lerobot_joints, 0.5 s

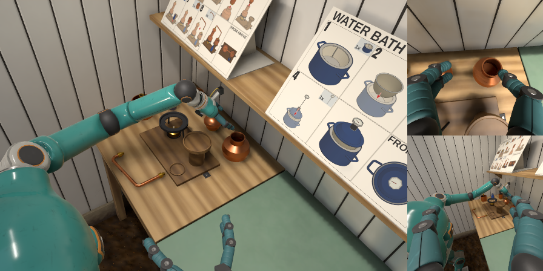R joints 49 60 51 129 -46 77 -87, 311 -222 415, 21 98 -6, 97 -22 -10, 126, tips 0 -75 146, 12 74 147, -12 74 147. L joints 84 47 -22 84 43 -83 116, 741 225 157, 67 -9 -74, -13 -99 0, 85, tips 0 52 145, 12 -51 146, -12 -51 146. Torso joints 377. Base. Camera 149 -467 966, 42 57 -71, 83 -55 5
{"right_j1.pos": 48.9, "right_j2.pos": 60.2, "right_j3.pos": 50.8, "right_j4.pos": 128.9, "right_j5.pos": -46.3, "right_j6.pos": 77.1, "right_j7.pos": -87.4, "right_grip.pos": 100, "right_thumb_x.pos": 0.0, "right_thumb_y.pos": -74.9, "right_thumb_z.pos": 145.6, "right_index_x.pos": 11.5, "right_index_y.pos": 73.7, "right_index_z.pos": 146.7, "right_middle_x.pos": -11.5, "right_middle_y.pos": 73.7, "right_middle_z.pos": 146.7, "left_j1.pos": 84.4, "left_j2.pos": 47.4, "left_j3.pos": -22.2, "left_j4.pos": 83.8, "left_j5.pos": 43.0, "left_j6.pos": -83.0, "left_j7.pos": 115.8, "left_grip.pos": 67, "left_thumb_x.pos": 0.0, "left_thumb_y.pos": 51.5, "left_thumb_z.pos": 145.5, "left_index_x.pos": 11.5, "left_index_y.pos": -50.5, "left_index_z.pos": 146.4, "left_middle_x.pos": -11.5, "left_middle_y.pos": -50.6, "left_middle_z.pos": 146.3, "t1.pos": 376.6, "forward.pos": 0.0, "left.pos": 0.0, "turn_left.pos": 0.0}

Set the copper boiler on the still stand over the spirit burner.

{"right_j1.pos": 48.9, "right_j2.pos": 60.2, "right_j3.pos": 50.8, "right_j4.pos": 128.9, "right_j5.pos": -46.3, "right_j6.pos": 77.1, "right_j7.pos": -87.4, "right_grip.pos": 100, "right_thumb_x.pos": 0.0, "right_thumb_y.pos": -74.9, "right_thumb_z.pos": 145.6, "right_index_x.pos": 11.5, "right_index_y.pos": 73.6, "right_index_z.pos": 146.8, "right_middle_x.pos": -11.5, "right_middle_y.pos": 73.6, "right_middle_z.pos": 146.8, "left_j1.pos": 84.2, "left_j2.pos": 46.0, "left_j3.pos": -23.2, "left_j4.pos": 84.2, "left_j5.pos": 41.7, "left_j6.pos": -83.2, "left_j7.pos": 117.0, "left_grip.pos": 68, "left_thumb_x.pos": 0.0, "left_thumb_y.pos": 52.5, "left_thumb_z.pos": 145.3, "left_index_x.pos": 11.5, "left_index_y.pos": -51.2, "left_index_z.pos": 146.4, "left_middle_x.pos": -11.5, "left_middle_y.pos": -51.4, "left_middle_z.pos": 146.2, "t1.pos": 376.6, "forward.pos": -0.1, "left.pos": 0.0, "turn_left.pos": 0.0}
